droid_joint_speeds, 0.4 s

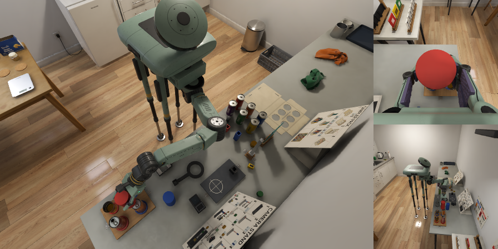R joints 16 109 81 82 81 58 -13, 506 -649 281, 0 -70 -71, -100 0 0, 58. Torso joints 613. Base. Camera 792 -505 1167, -39 31 -87, 64 77 -1

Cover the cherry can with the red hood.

[0.67, -0.12, 0.12, -1.01, -0.03, 0.06, 0.45, 0.53, 0.000, 0.000, 0.000, 0.000]
